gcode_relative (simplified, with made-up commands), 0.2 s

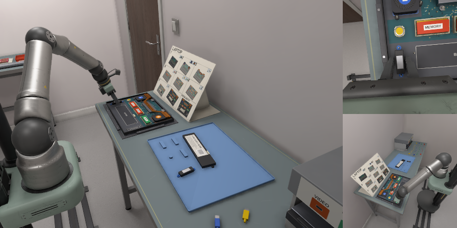R 408 514 28, 34 0 -94, 1 -100 0, 26. Base. Camera 166 -793 648, 35 80 -49, 90 -43 -5

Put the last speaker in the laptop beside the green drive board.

G91 G1 X1.4 Y-8.5 Z18.9
